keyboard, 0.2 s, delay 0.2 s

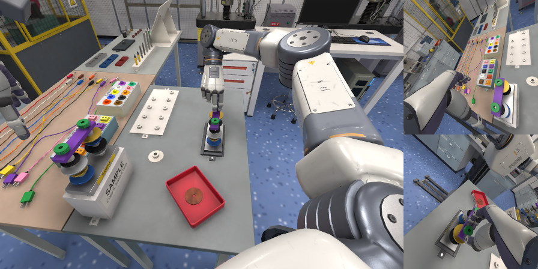R 55 402 561, 1 100 1, -3 1 -100, 18, tips 15 31 124, 24 64 125, 6 63 125, -10 43 56, -22 42 51. L -327 210 267, 0 100 0, 58 0 -81, 96, tips 15 12 123, 21 -106 124, 4 -106 125, -13 -107 122, -28 -104 102. Base. Head -36 45. Camera 538, 0 70 71, 100 0 0

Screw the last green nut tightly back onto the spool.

R> d1 s1 e24 x15
